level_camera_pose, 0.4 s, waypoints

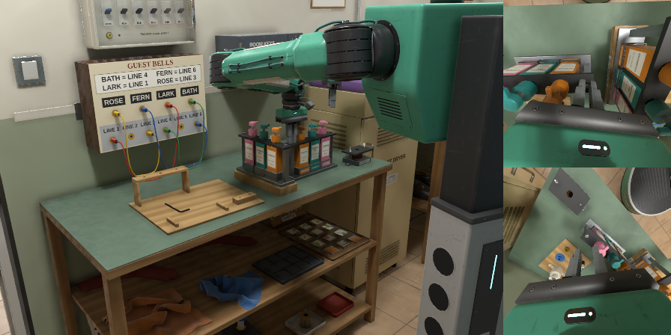R 311 337 1740, 0 100 -1, 2 -1 -100, 22. L 140 441 1594, 1 100 0, -88 1 -47, 9. Base. Camera 594, -1 32 95, 100 2 0
R578584685500600499502499400022 L535610648501600500412501453009 B500500500

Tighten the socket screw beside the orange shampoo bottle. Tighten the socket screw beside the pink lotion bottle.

R577584685500600499502499400022 L535611648500600500400500499000
